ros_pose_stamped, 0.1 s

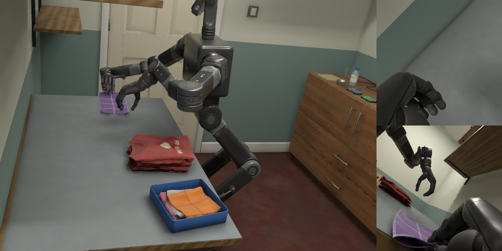R 424 -276 24, -2 80 -59, -1 59 80, 0, tips 15 39 126, 22 51 126, 3 50 126, -13 47 122, -27 49 110. L 387 166 118, 7 -1 -100, -98 17 -7, 31, tips 15 -24 124, 21 -69 125, 4 -69 125, -13 -70 122, -28 -72 109. Base. Camera 593 1815 784, -26 -88 -40, -96 23 13
right_pose: {position: {x: 0.4244, y: -0.2764, z: 0.0243}, orientation: {x: 0.010, y: -0.893, z: -0.450, w: 0.006}}
right_gripper: {position: 0.0000}
right_thumb: {thumb_x: 0.0146, thumb_y: 0.0389, thumb_z: 0.1258}
right_index: {index_x: 0.0224, index_y: 0.0509, index_z: 0.1258}
right_middle: {middle_x: 0.0033, middle_y: 0.0504, middle_z: 0.1257}
right_ring: {ring_x: -0.0126, ring_y: 0.0474, ring_z: 0.1221}
right_little: {little_x: -0.0275, little_y: 0.0488, little_z: 0.1096}
left_pose: {position: {x: 0.3871, y: 0.1664, z: 0.1184}, orientation: {x: -0.644, y: 0.764, z: -0.027, w: 0.021}}
left_gripper: {position: 0.0306}
left_thumb: {thumb_x: 0.0150, thumb_y: -0.0238, thumb_z: 0.1240}
left_index: {index_x: 0.0213, index_y: -0.0695, index_z: 0.1250}
left_middle: {middle_x: 0.0039, middle_y: -0.0693, middle_z: 0.1250}
left_ring: {ring_x: -0.0129, ring_y: -0.0703, ring_z: 0.1217}
left_little: {little_x: -0.0276, little_y: -0.0718, little_z: 0.1094}
base: {forward: 0.0000, left: 0.0000, turn_left: 0.000}

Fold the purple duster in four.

right_pose: {position: {x: 0.4237, y: -0.2745, z: 0.0355}, orientation: {x: 0.010, y: -0.907, z: -0.420, w: 0.005}}
right_thumb: {thumb_x: 0.0174, thumb_y: 0.0645, thumb_z: 0.1157}
right_index: {index_x: 0.0196, index_y: 0.0363, index_z: 0.1202}
right_middle: {middle_x: 0.0042, middle_y: 0.0441, middle_z: 0.1221}
right_ring: {ring_x: -0.0126, ring_y: 0.0481, ring_z: 0.1221}
right_little: {little_x: -0.0275, little_y: 0.0496, little_z: 0.1096}
left_pose: {position: {x: 0.3869, y: 0.1665, z: 0.1185}, orientation: {x: -0.644, y: 0.764, z: -0.027, w: 0.021}}
left_gripper: {position: 0.0309}
left_thumb: {thumb_x: 0.0152, thumb_y: -0.0244, thumb_z: 0.1240}
left_index: {index_x: 0.0213, index_y: -0.0693, index_z: 0.1248}
left_middle: {middle_x: 0.0039, middle_y: -0.0694, middle_z: 0.1250}
left_ring: {ring_x: -0.0129, ring_y: -0.0704, ring_z: 0.1216}
left_little: {little_x: -0.0276, little_y: -0.0715, little_z: 0.1094}
base: {forward: 0.0000, left: -0.0001, turn_left: 0.000}
